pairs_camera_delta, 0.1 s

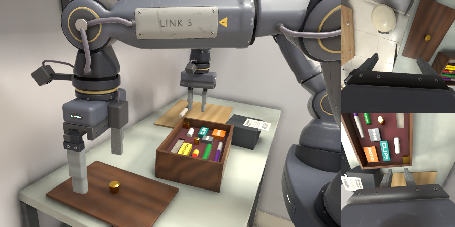R 90 -22 890, -2 94 33, -95 -13 29, 33. L -117 85 437, -5 93 35, 26 -33 91, 110. Base. Camera 416, 5 -93 -35

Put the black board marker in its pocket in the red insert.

R: position x=-8 y=-19 z=+51 rotation rx=+0.2 ry=+0.2 rz=+0.3 | L: position x=+0 y=+0 z=+0 rotation rx=+0.0 ry=+0.0 rz=+0.1 | base forward=+0 left=+0 turn_left=+0.0
